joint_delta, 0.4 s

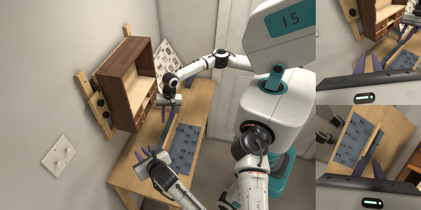R joints 91 -5 -90 65 92 -80 -58, 489 127 190, 4 17 -98, 79 60 14, 32. L joints 107 120 -98 130 100 -44 -15, 416 408 309, 79 -30 -53, -35 -93 0, 22. Torso joints 396. Base. Camera 13 678 1040, 49 -51 -70, -79 -60 -11

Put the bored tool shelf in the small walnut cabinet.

R441470497444507517648500 L500500500500500500499500 B500500500
